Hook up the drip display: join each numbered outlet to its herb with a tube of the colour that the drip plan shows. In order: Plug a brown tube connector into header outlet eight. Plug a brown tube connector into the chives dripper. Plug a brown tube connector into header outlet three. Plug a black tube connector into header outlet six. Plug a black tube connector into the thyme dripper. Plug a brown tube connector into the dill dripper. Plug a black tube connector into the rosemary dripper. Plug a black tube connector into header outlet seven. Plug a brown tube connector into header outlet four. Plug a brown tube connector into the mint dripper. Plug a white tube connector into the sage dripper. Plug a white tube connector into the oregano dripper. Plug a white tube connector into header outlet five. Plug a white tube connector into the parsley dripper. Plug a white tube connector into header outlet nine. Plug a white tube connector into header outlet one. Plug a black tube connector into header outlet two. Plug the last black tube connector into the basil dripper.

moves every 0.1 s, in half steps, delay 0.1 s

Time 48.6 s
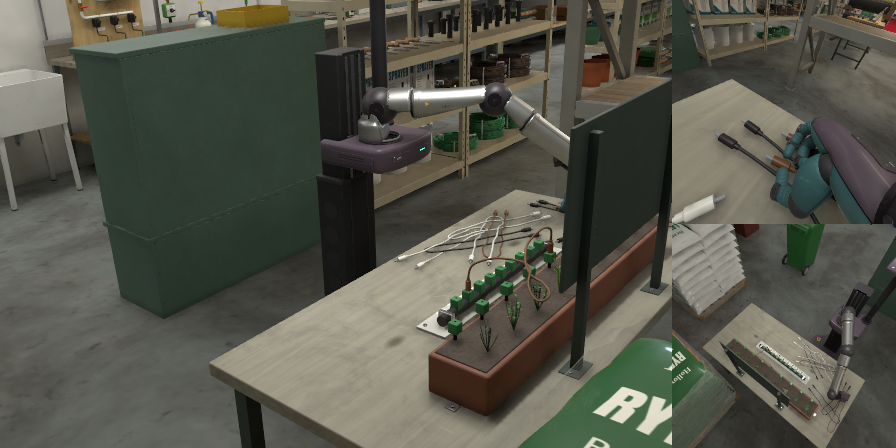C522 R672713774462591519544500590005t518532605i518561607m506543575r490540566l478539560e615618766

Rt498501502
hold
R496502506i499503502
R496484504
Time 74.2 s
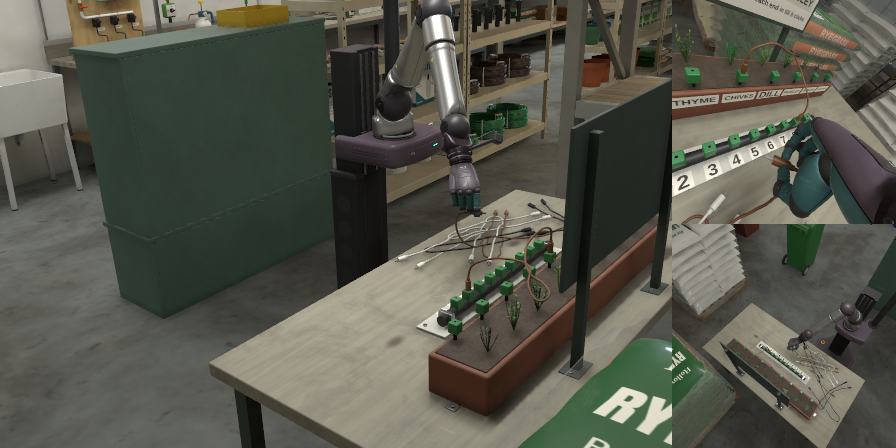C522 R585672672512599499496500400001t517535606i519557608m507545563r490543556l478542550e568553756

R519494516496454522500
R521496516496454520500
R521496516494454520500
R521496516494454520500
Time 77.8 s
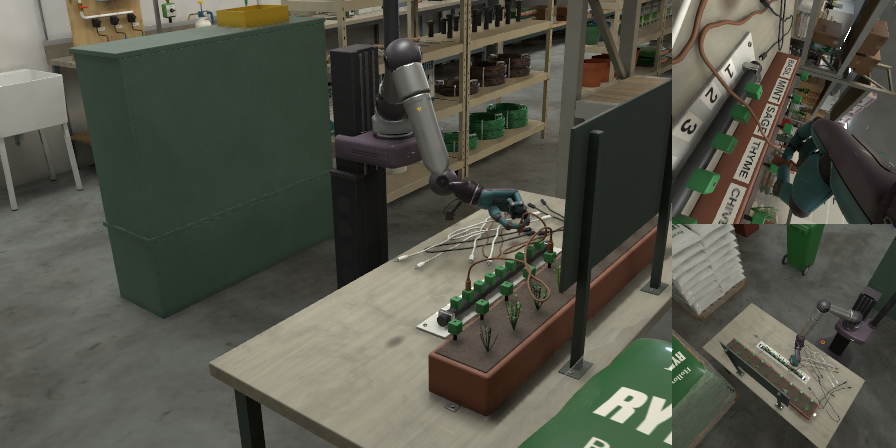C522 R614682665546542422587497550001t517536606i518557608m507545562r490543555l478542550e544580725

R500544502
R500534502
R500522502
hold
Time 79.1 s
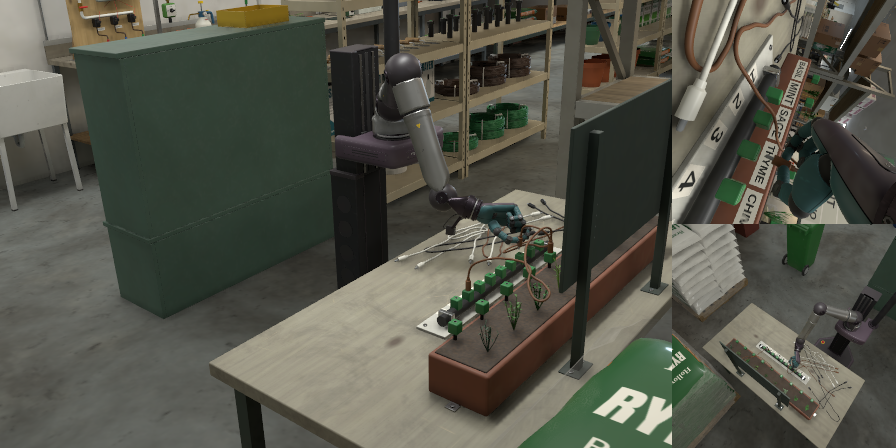C522 R614689665546542422587497550001t517535606i519557608m507545562r490543555l478542550e543586722

hold
R502506500486500495500
R502514500475500492500
R502516500475500492500
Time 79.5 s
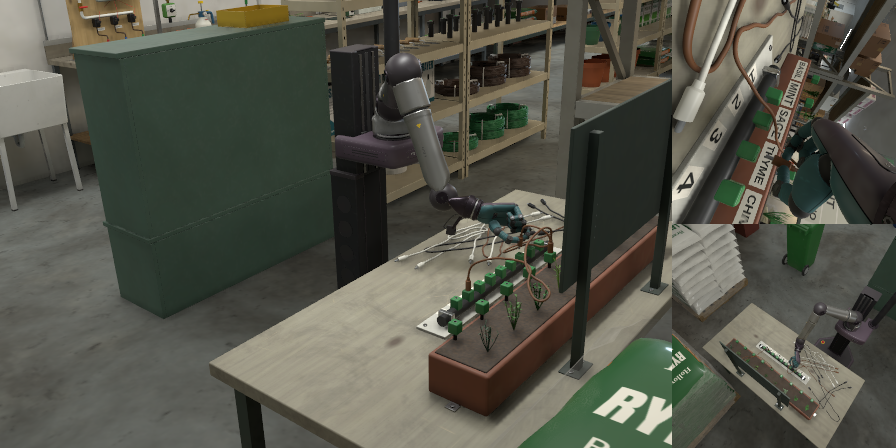C522 R614689665546540421587497550001t517535606i519557608m507545562r490543555l478542550e543587722

R500512500
R500508500
R498510502
R498510502
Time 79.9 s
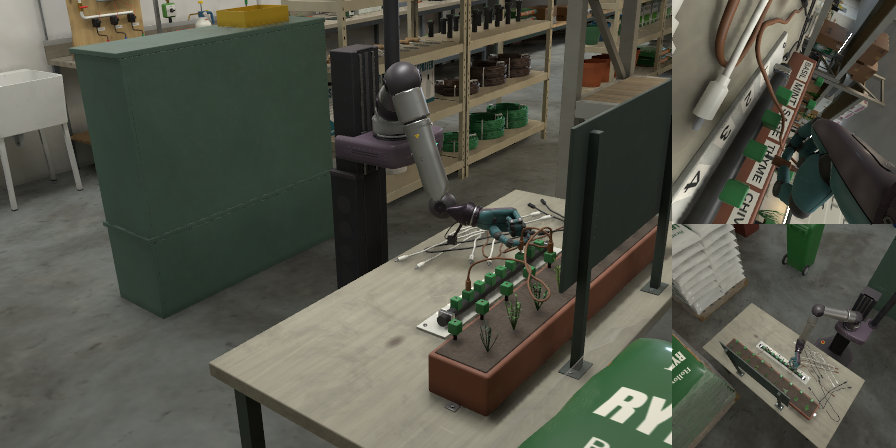C522 R615691665548530417587500550001t517535606i519557608m507545562r490543555l478542550e543592719

R500510502
R500508502t500509496m500500501
Rt501511495i503489493
Rt502513494i503487492
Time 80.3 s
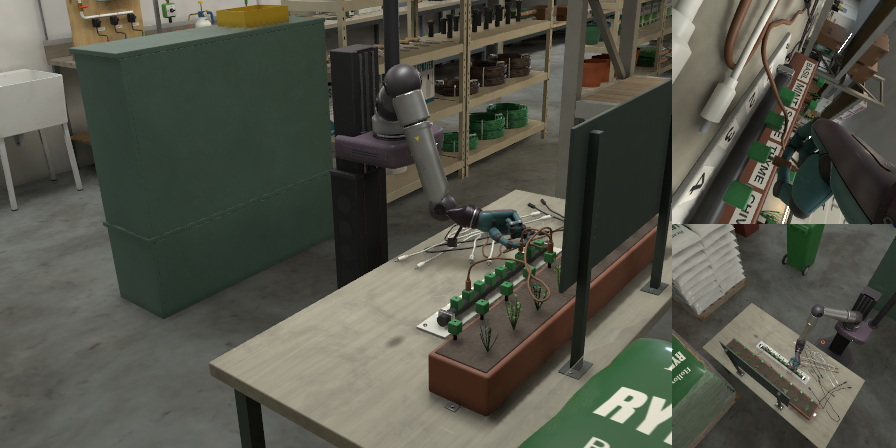C522 R615692665548529417587500550001t516535606i519557608m507545562r490543555l478542550e543593719

Rt502514493i501486491
Rt503515491i497485489
Rt505514492
Rt504512494i503487491
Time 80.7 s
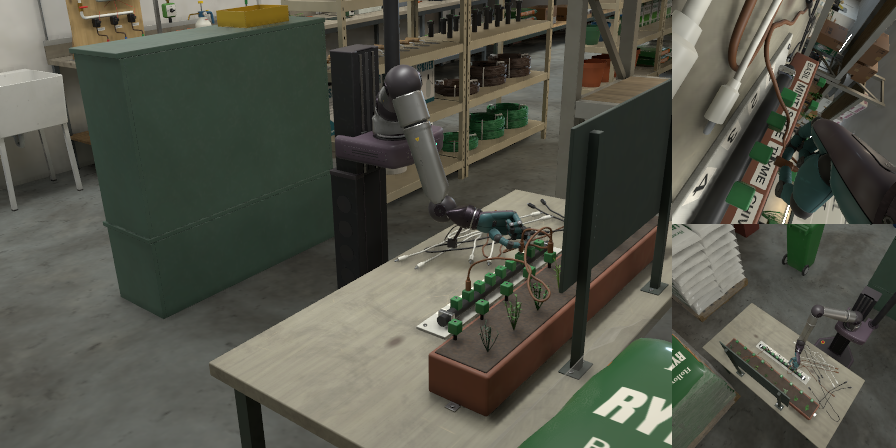C522 R615693665548530417587500550000t514536606i518557608m507545563r490543555l478542550e543594719

Rt504513493i503485490
R500504502t504516491i503483488
R500508502t505517490
R500516502
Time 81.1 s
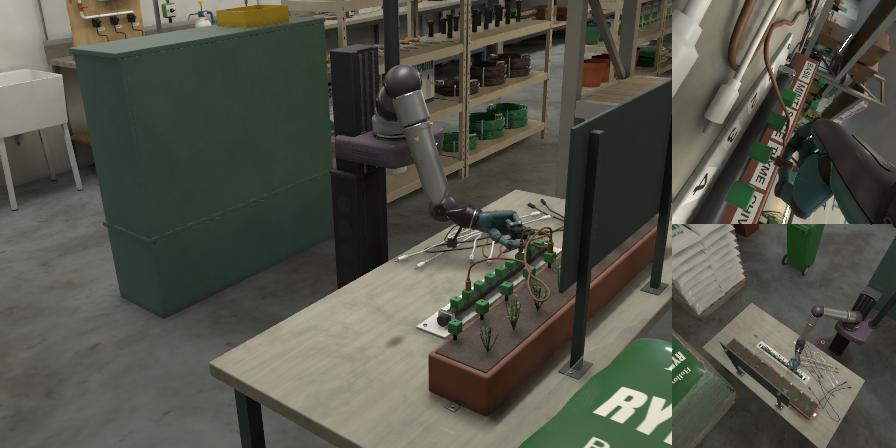C522 R615693665548530417587500550000t515536606i519557608m507545563r490543555l478542550e543593719

R498522504
R496524504502500500500
hold
R496520504502502500500
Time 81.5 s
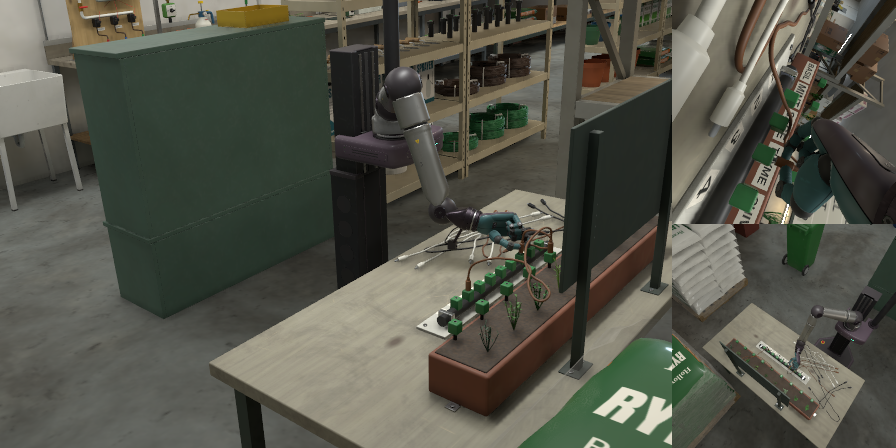C522 R615694665548529417587499550000t514536605i519557608m507545563r490543555l478542550e543595718

R496518504502502500500
R496512506
R496512506502500498500
hold
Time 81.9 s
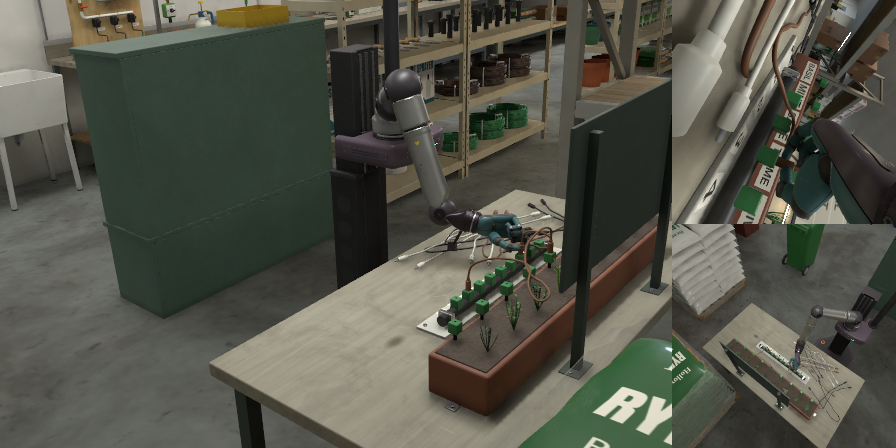C522 R615695665548529417587498549000t514536605i519557608m507545563r490543555l478542550e543596718

R496512506
hold
hold
R496506506
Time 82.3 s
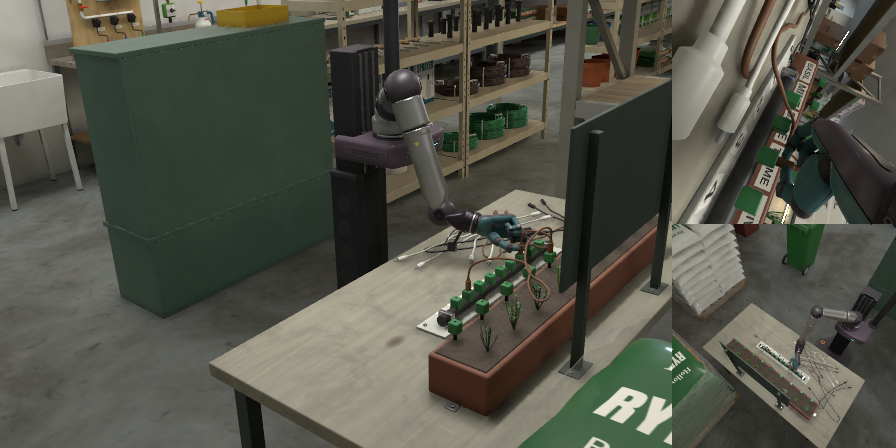C522 R615695665548529417587497549000t514536605i519557608m507545563r490543555l478542550e543596718

R496500506t505513493i502487492
R496498506t502505498i501495498
Rt500499500i500501500
Rt499497500i500503499
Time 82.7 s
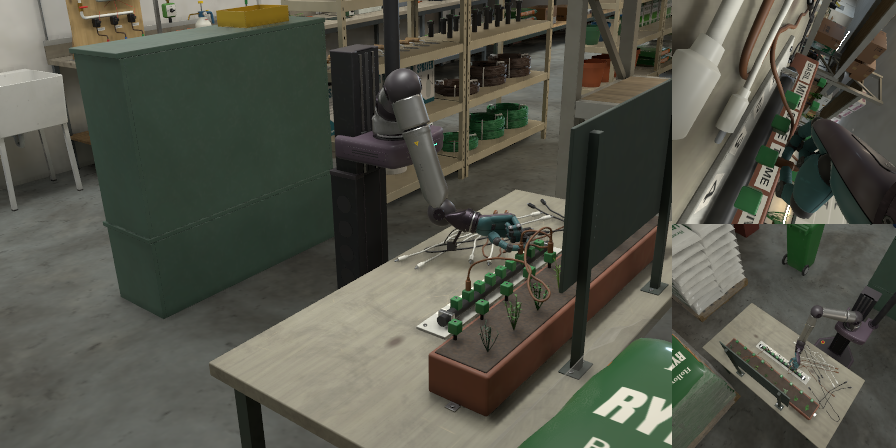C522 R614695665548530417587497549001t514536606i519558609m507545563r490543555l478542550e543596718

Rt500495500i500505499
Rt502493501i499506499m500499505r500498504l501498502
Rt503497501i499504500m500498507r500499503l501498505
Rm500498507r500498507l501499504
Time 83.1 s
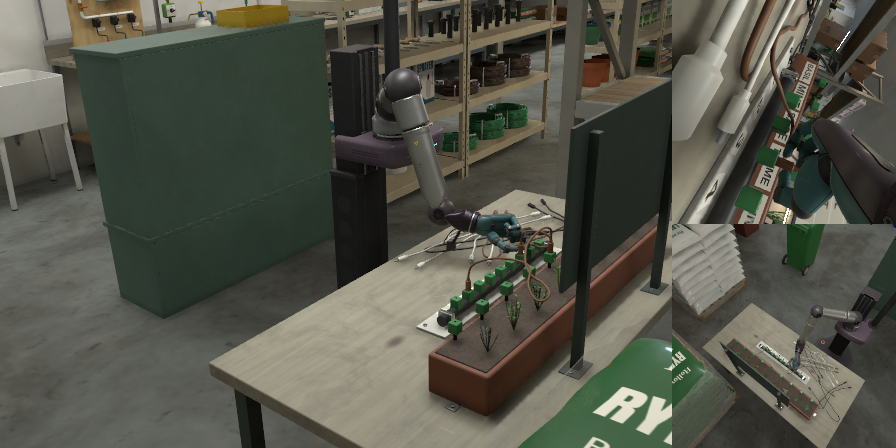C522 R614695665548530417587498549009t514530606i519564608m507545565r490542557l478540551e542596718

R500498504t502501500m500500506r500499503l501499506
R495498512m500500505r500497504
R488496521t501500500r500498503l500500504
R481492535r500499503l500500502
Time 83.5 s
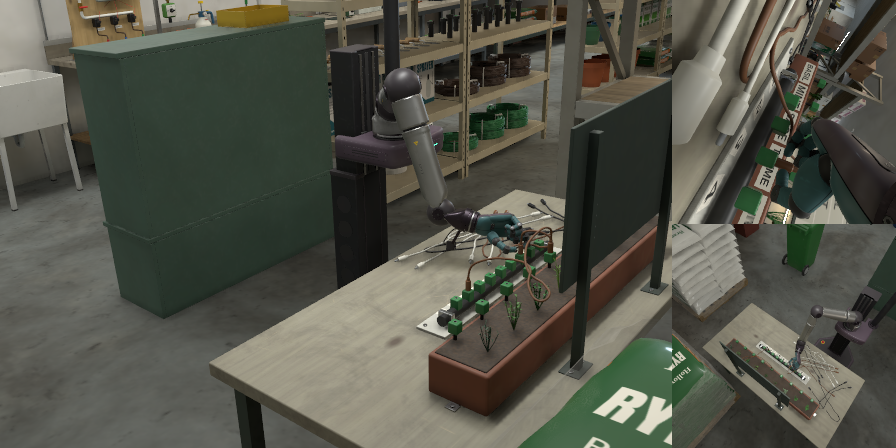C522 R614695666548530417587497549008t517530606i518564608m507543573r490540562l479539558e542596718

R474486544
R472466552r500501501e475458516
R470442552r500501501
R474424544r500501501
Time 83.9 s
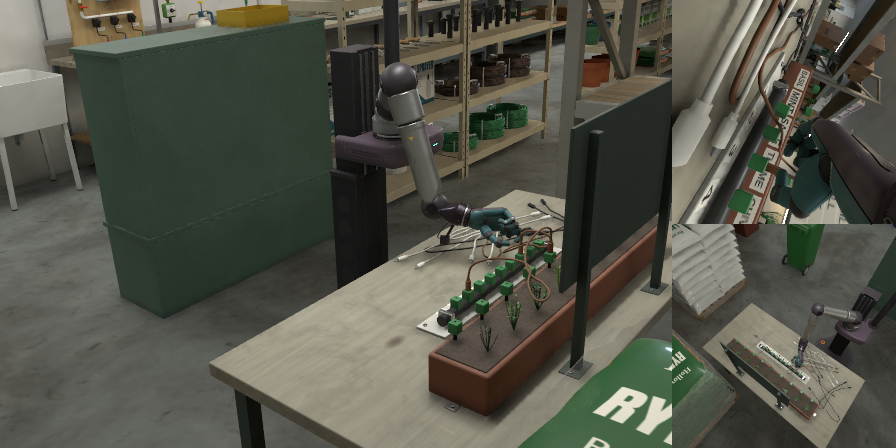C522 R610692673548530417587498549008t517530606i518564608m507543574r490540565l478539559e540592719

R481420537
R488442523
hold
R498488506
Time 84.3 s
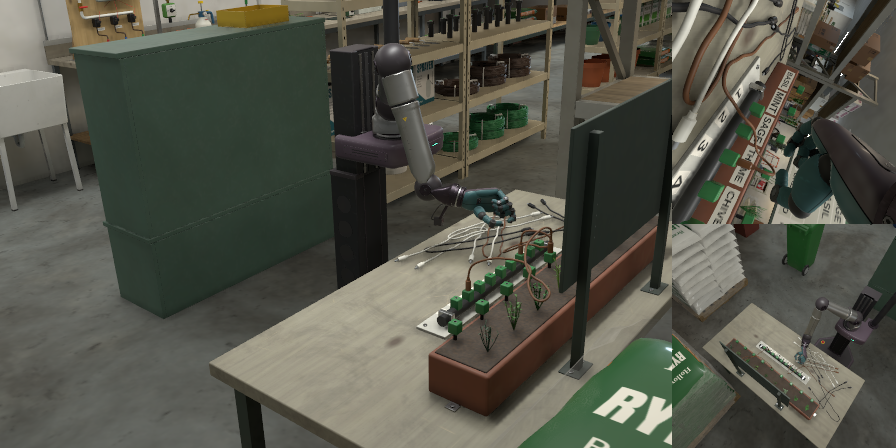C522 R607681678548530417587498549008t517530606i518564608m507543574r490540566l478539559e537580725

hold
hold
hold
R512498527504500498500t501502499i500498499
R526498552512502497500t501504498i500496498m500500498r500500499l500501499
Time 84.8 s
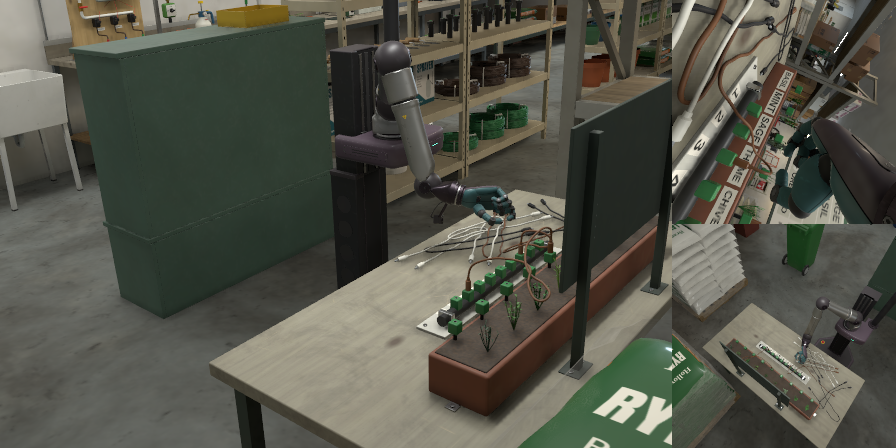C522 R607680679548530417587497549008t517530606i518564608m507543574r490540566l478539559e537579726

R538498571524502496500t500501500i500499500m499500500r500500501l501500500
R540498576537504495500t500503499i500498499m500500499r500500499l501500499
R534496569545504492500t500498501i500501501m500500502r500500501l500500501e501482512
R529496561549504492500t500501500i500498500m500500501r500500499l500501500
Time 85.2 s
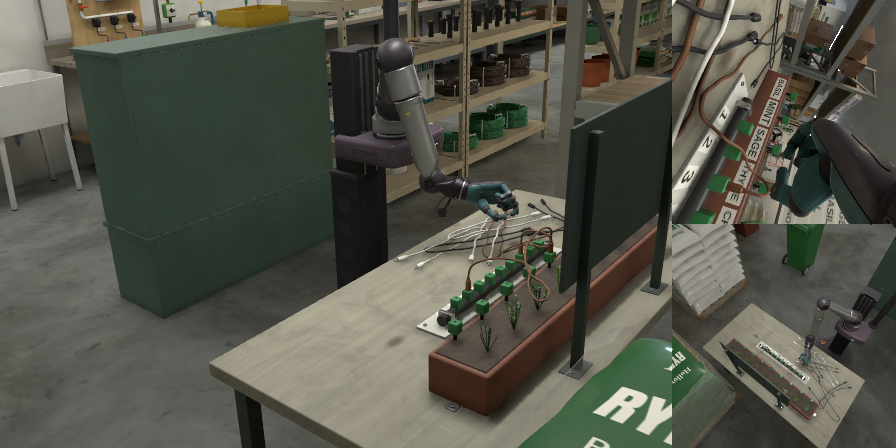C522 R612680688548538421587490548005t518533606i518562607m506543573r490540566l479539559e539577727

R526498554551502490500t500498501i500501501r500500501l500500501
R526498550551502492500
R526498550551500492500
R526498550551498492500
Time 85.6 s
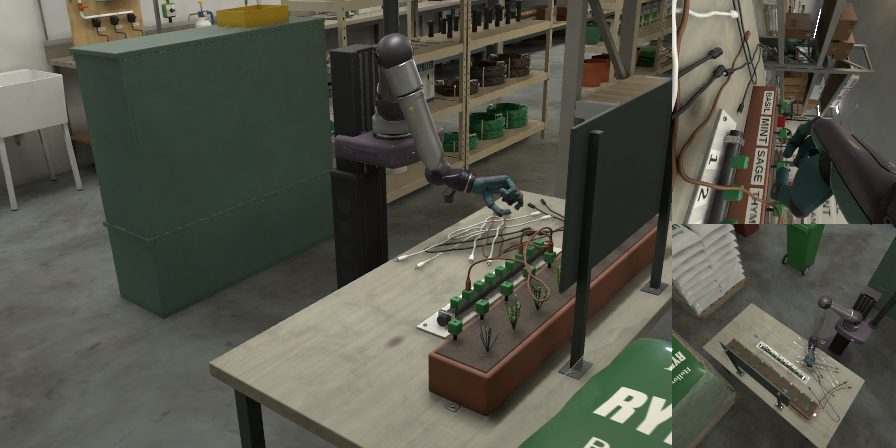C522 R617681698549558435587471540006t518532606i518563607m506543574r490540566l479539560e539574729

R526498552551496492500
R526500552551496494500
R528498554551496494500
R529500557551494494500
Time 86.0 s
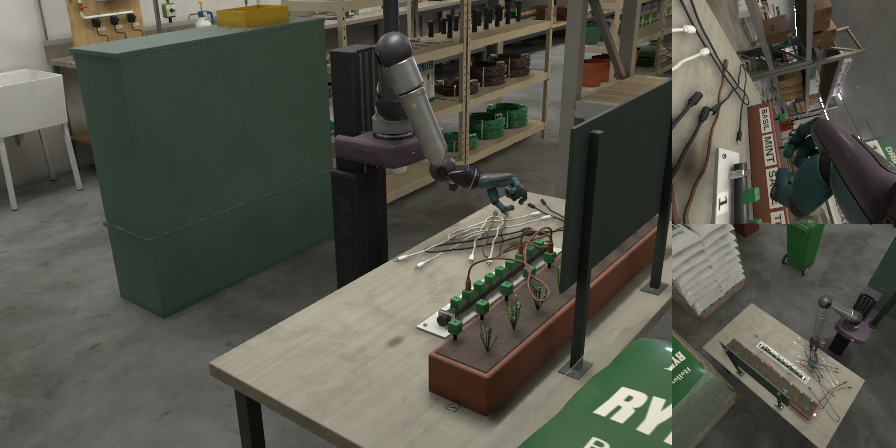C522 R621681706552571452585459532006t518532606i518563608m506543574r490540566l479539560e538573729

R529500559548492496500
R531500561548490496500
R533500563550490500500e509512491
R535500567550488502500e515512491
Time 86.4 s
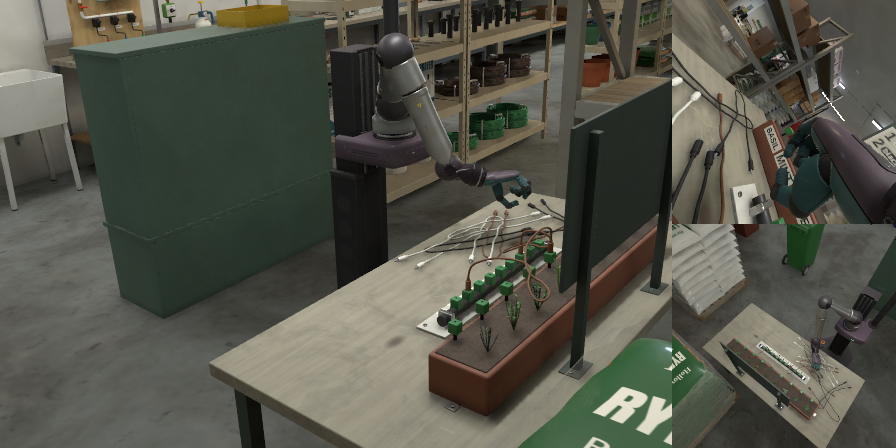C522 R627682716556579475583449522006t518532606i518563608m506543574r490540566l479539560e539574729

R538498571550488504500
R540498578548486506500
R543500584547486512500
R547500592545484516500
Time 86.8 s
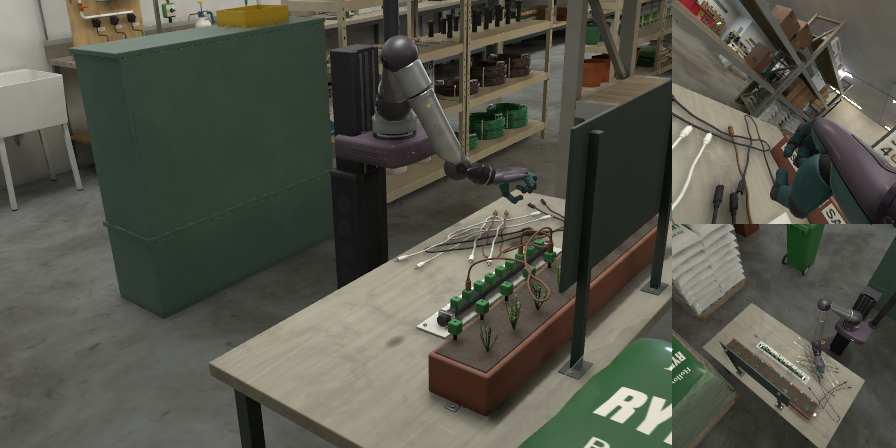C522 R633682728555583502583445513006t518532606i518563608m506543574r490540566l479539560e542576727

R550500598540484523500
R554498603536486529500
R556498605531488537500
R556498605527492542500e585468543
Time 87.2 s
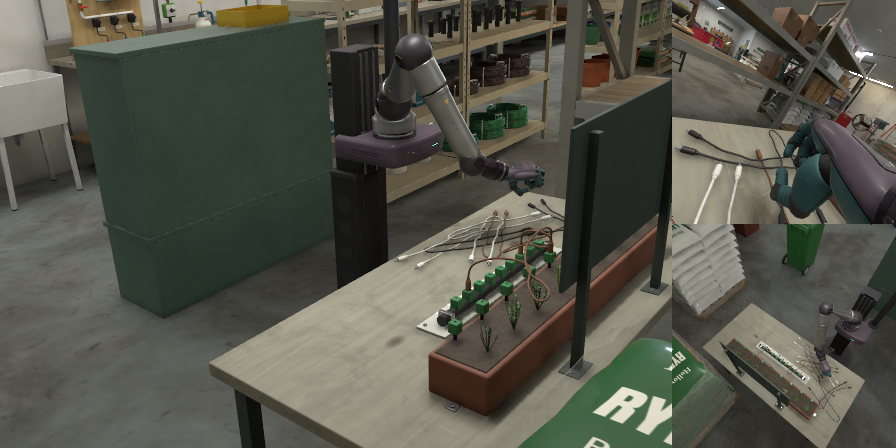C522 R641683744544586527588452508006t518532606i518563608m506543574r490540566l479539560e553575729

R554500603520494546500
R552504601514498547500
R550520598508502549500
R548540594506506547500
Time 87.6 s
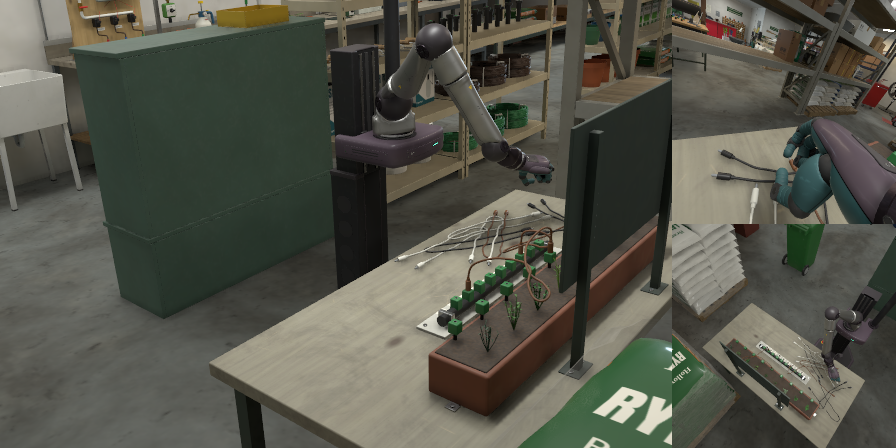C522 R649683762521589540596474507006t518532606i518563608m506543574r490540566l479539560e567570737

R543562584503508538500
R536576571502508528500e579550511
R525576556
R518566544
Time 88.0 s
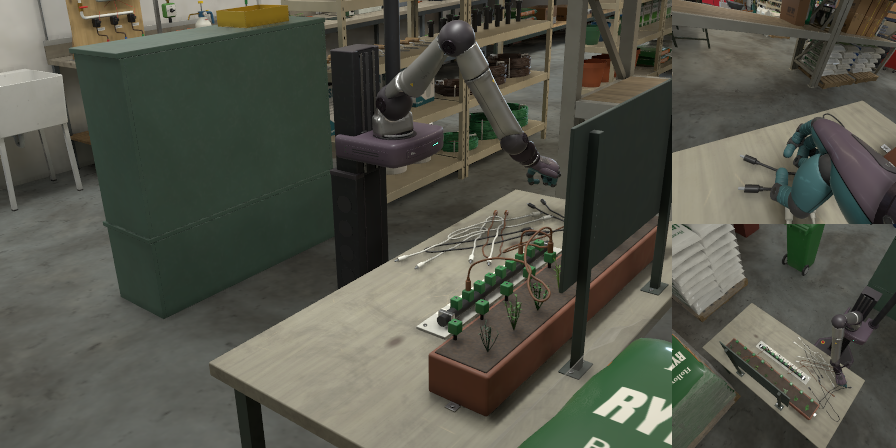C522 R657694777500591542600498503006t518532606i518563608m506543574r490540566l479539560e586574743

R510544527500500502500
hold
hold
hold
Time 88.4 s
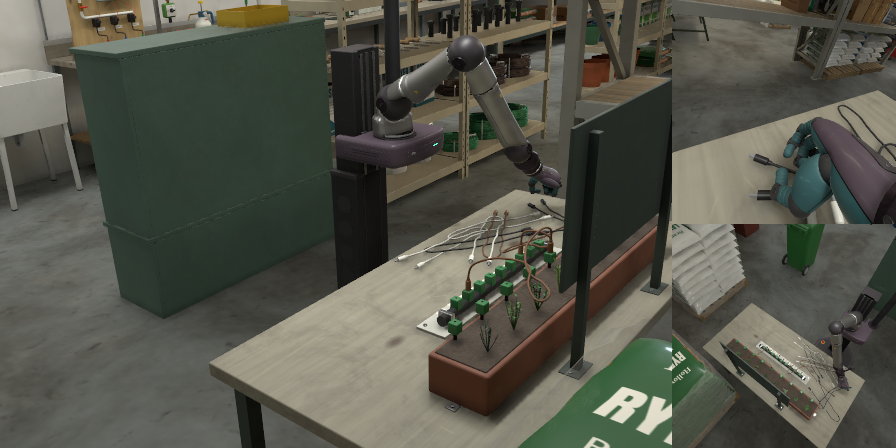C522 R659701781499590543600500502006t518532606i518563608m506543574r490540566l479539560e588580740

hold
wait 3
R498500498
hold
hold
